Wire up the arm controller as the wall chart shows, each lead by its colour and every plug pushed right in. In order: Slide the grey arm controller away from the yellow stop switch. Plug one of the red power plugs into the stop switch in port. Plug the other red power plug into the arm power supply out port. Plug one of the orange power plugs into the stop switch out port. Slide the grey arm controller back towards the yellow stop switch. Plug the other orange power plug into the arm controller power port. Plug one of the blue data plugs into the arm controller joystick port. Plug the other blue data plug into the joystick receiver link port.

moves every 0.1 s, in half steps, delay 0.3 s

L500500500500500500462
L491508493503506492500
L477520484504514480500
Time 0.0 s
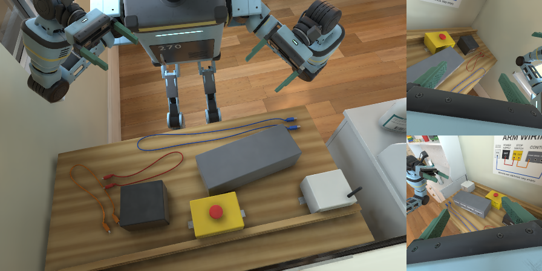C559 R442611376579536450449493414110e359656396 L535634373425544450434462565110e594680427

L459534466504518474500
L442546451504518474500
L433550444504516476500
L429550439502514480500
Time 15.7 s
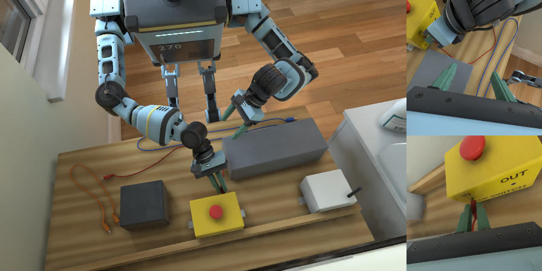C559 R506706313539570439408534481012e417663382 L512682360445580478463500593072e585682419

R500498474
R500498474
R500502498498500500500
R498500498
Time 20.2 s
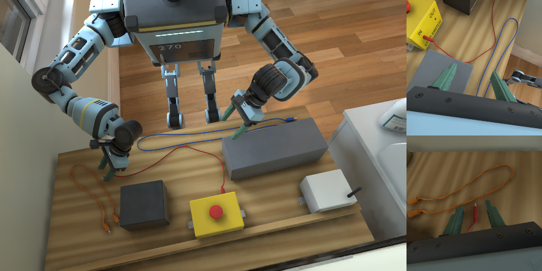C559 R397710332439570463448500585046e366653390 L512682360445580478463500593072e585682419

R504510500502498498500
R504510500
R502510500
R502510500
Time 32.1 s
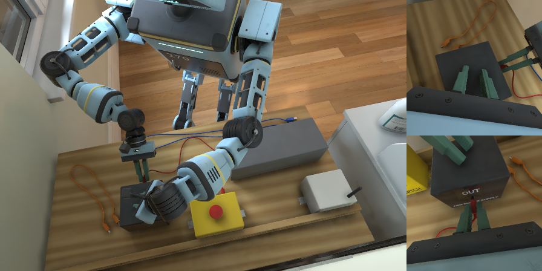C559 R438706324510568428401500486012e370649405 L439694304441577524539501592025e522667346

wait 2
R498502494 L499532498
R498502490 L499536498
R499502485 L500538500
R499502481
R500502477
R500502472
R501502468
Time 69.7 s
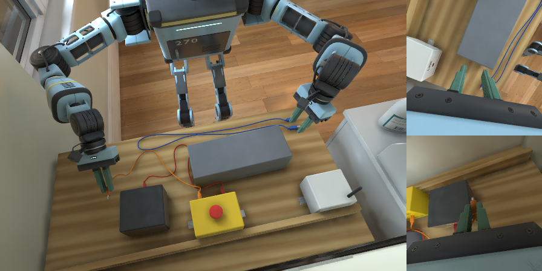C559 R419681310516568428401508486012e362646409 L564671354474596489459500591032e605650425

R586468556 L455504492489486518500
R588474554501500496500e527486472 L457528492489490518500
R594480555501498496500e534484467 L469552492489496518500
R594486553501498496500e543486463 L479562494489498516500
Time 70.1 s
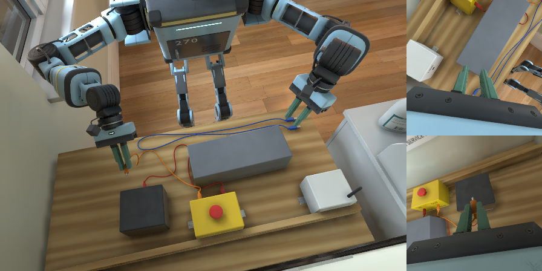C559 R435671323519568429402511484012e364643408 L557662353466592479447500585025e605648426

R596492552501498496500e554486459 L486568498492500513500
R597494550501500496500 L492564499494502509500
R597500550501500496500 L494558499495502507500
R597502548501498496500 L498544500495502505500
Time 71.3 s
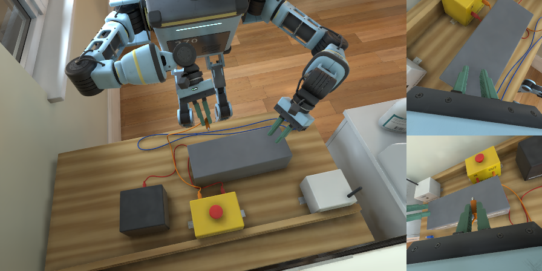C559 R500668358528566430404521482012e412638383 L548685351450580467444500583025e610666434

R590540542501498494500
R586548540499498494500
R579562536499498492500
R571570533501498492500
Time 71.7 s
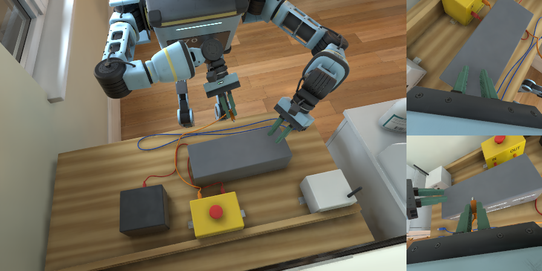C559 R519674367530565430405524481012e428640383 L548685351450580467444500583025e610666434

R557582524501498492500e550546515
R544590518499498492500
R527584511499496494500
R513570504501496494500
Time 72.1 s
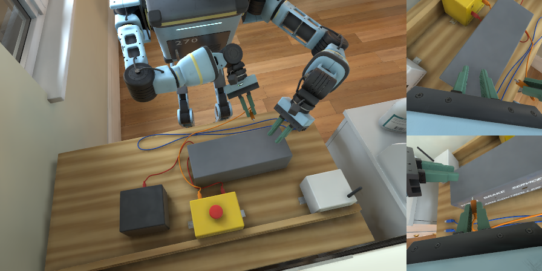C559 R538689376535564431407530480012e448652386 L548685351450580467444500583025e610666434

R504540501
hold
R500500500
hold
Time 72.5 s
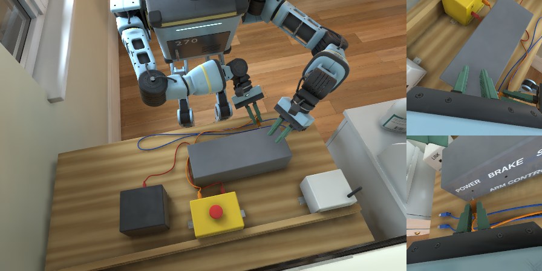C559 R543705378539562432408533478012e451660388 L548685351450580467444500583025e610666434

R501500496 L500504500
R505498485500502500500 L500518502
R507496475500504502500 L499534504
R505498483 L499534504
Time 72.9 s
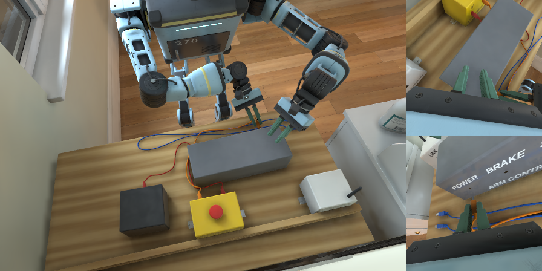C559 R543706378539562432409534478012e451661389 L548685351450580467444500583025e610666434

L500526502
L500522502
L500522500
R500500500 L500520500
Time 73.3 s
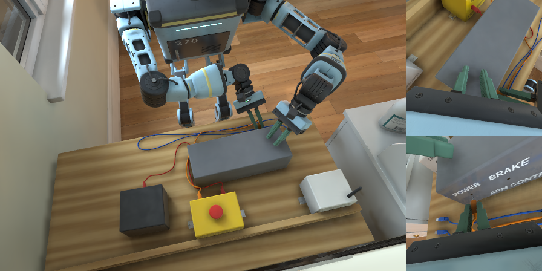C559 R544706374537562431408533480012e451661389 L548692351450580467444500583025e610669436

hold
hold
hold
L500522500
R503502494 L500526500
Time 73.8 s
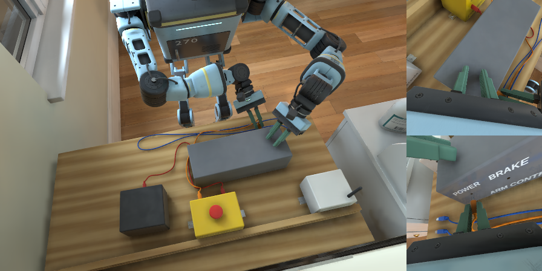C559 R544706375538562431408533480012e451661389 L548692351449579466444500583025e610669436

R504502489 L500530500
R504502489 L500534500
R504502487500500498500e496492497 L500538500
R502502486 L500540500
R502502486
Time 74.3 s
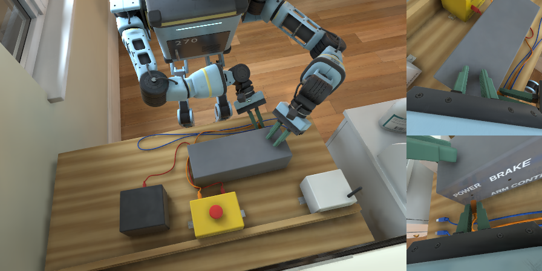C559 R545706373538562431408533479012e451661389 L548692351449579465444500583025e610670437

R505502485
R503500482
R502500480
R502500476
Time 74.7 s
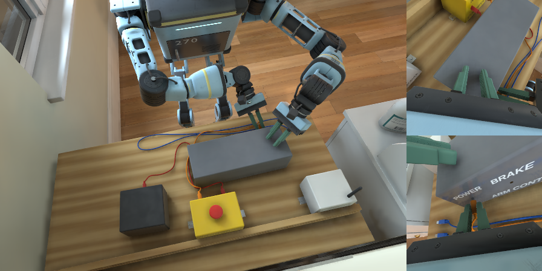C559 R545706372538562432408534479012e451660389 L548692351448578465444500583025e610670437

R503500474
R503500472
R504500468
R504500466
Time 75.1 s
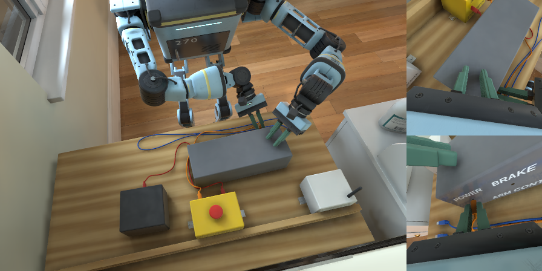C559 R545706371539563433408534479012e451660388 L548692351448578465444500583024e610670437

R504500468
R505502462
R501504496500500500500 L503504494502500500500
R499502496498502500500
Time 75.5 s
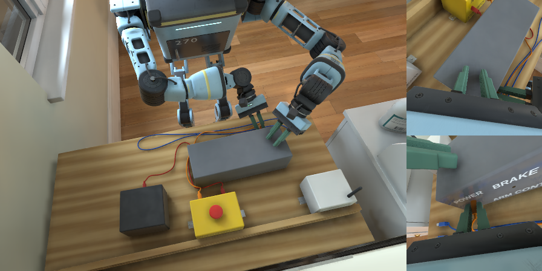C559 R546706370539564433408534479012e451660388 L548692351449578464444501583024e610670437

hold
R499502496
hold
hold
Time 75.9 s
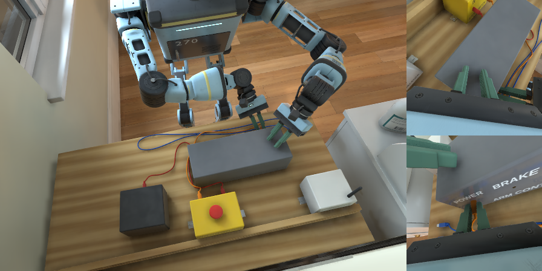C559 R546706369539563433408534479012e451660388 L549692350448578465444500583024e610670437

R497500495496502499513 L498500500
L498498500
hold
L500498500
hold
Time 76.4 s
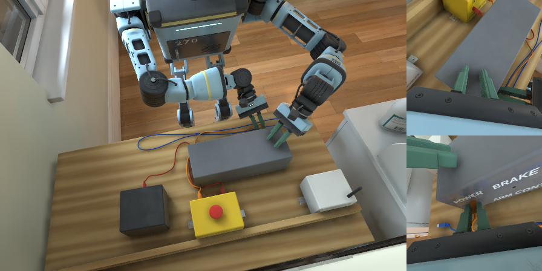C559 R546706369538562432408534479020e451661388 L549692350449578465444500583025e610670436

hold
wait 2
R492478513500496498500 L517468519500512500500
R483454525503490496500 L535442541500524500500
R478438531503488494500e460464483 L554454560500528500500
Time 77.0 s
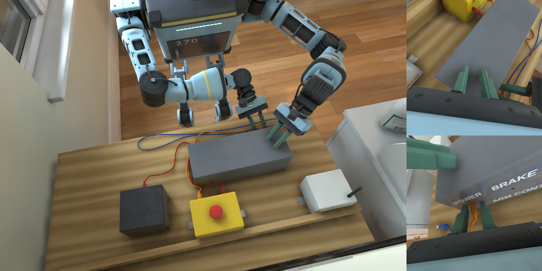C559 R546706369538562431408534479025e451660388 L549692350449578465444500583025e610670436

R476434532503486492500 L568486575500528500500
R472432530504484491500 L575514582500524500500
R469432527506482489507 L572530584500522500521
R468442519508480487500 L567542581500522500500
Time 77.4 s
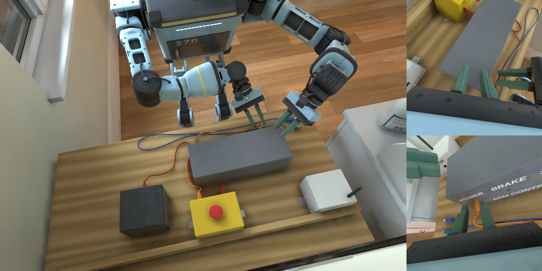C559 R542696374545561435411538473025e443654385 L557683360444578474458500591025e617666445

R468456510510478488500e424482493 L562554576502522500500
R473472505512476490500 L553572568502524502500
R481488503514476490500 L540582558500524502500
R487508504516478493500 L521582540500522502500
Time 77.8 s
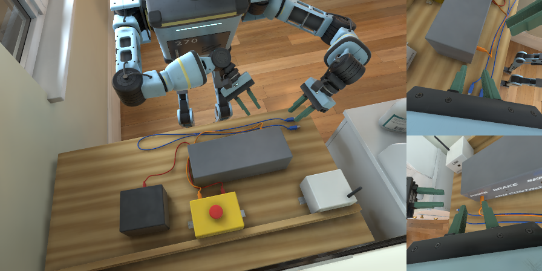C559 R536683379557560444418545465032e432651383 L571689376440578482472501596039e624665458

R493518505514480492500 L504572521502520502500
R498514502509486495500 L499544508502512500500
L500516502
hold
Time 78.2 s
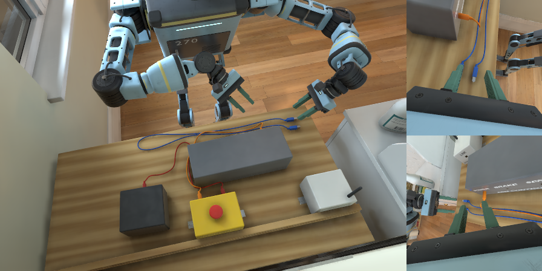C559 R531681380571560464430556455032e416652383 L580707390436577494491501600046e626668469

hold
L498500500500500500481
L500504500500498500500
L502508502500494500500
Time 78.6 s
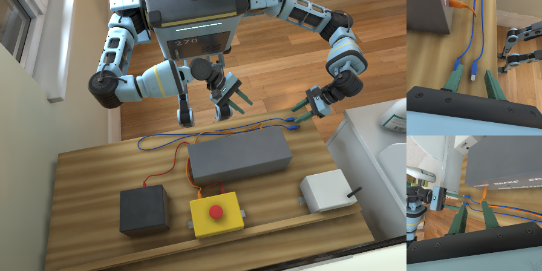C559 R531682381573560468433558454032e415652383 L580711390436577496494500600046e626669469

L504510503500492500500
L502510500500492500500
L502510500
L500508500
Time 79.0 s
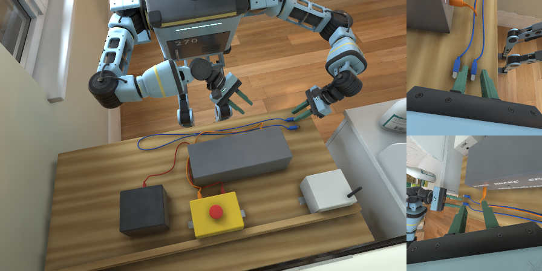C559 R531682380573560468432558454032e415652383 L579712390436577495492500600027e626669470

L500508500
L500508500
L500508500
L500510500
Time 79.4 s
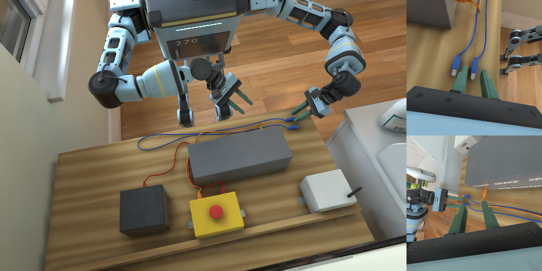C559 R531682380573560468432558454032e415652383 L580714391436577493489500599027e626669471

L500510500
L500508500
L500508500
L500508500
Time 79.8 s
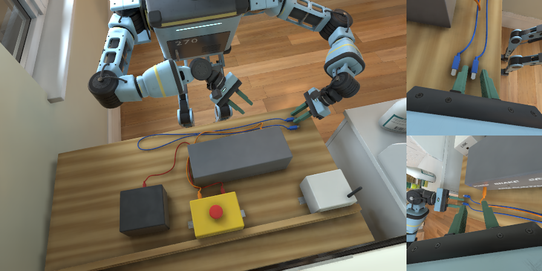C559 R531682380573560468432558454032e415652383 L580716391436577493489500599027e626670471

L500508500
L500500500
hold
hold
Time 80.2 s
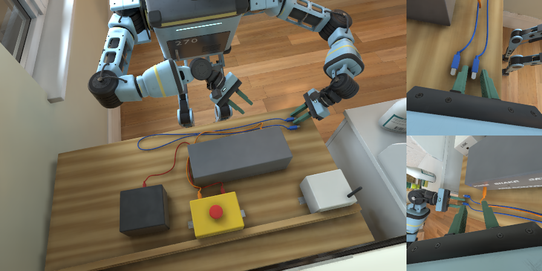C559 R531682381573560468433558454032e415652383 L580717391436576493489500599027e626670471

hold
hold
hold
L500500500500500500473
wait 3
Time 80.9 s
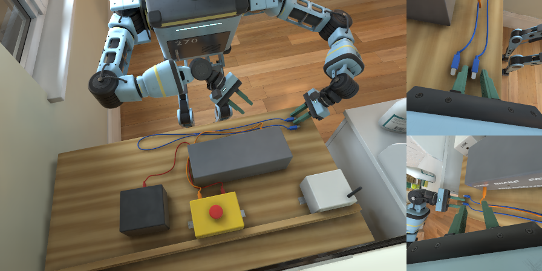C559 R531682380573560468432558454032e415652383 L580717391436577493489500599026e626670471

hold
hold
R499498504507490497500 L494466497489510502500
R501494506512482492500 L487430496479520504500
R497490506514480490500 L472418495477522504500
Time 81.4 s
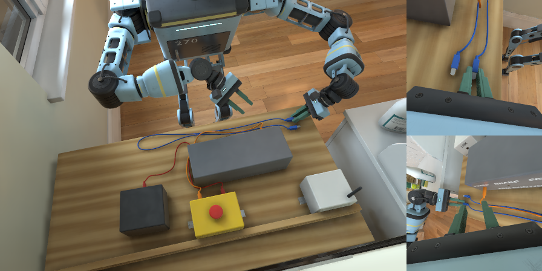C559 R531682380573560468432558454032e415652383 L580717391436577493489500599011e626670471

R495486507516478493500 L456424496477524506500
R491478506516478493500 L438430495474524508500
R490476508516478493500 L426436495474524510500
R492478509515478495500e487486502 L418444494476524512500
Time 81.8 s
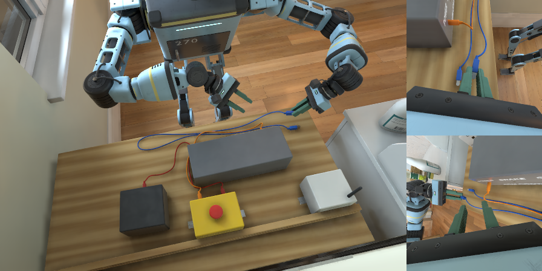C559 R530680382579559483442565451032e411652384 L575703390433574491502515599011e627668471

R500480512515478495500 L418454495478524512500
R511490516517478495500 L429462498477524514500
R521502518517478495500 L443468500475524514500
R531510520515480497500 L459478503477522516500
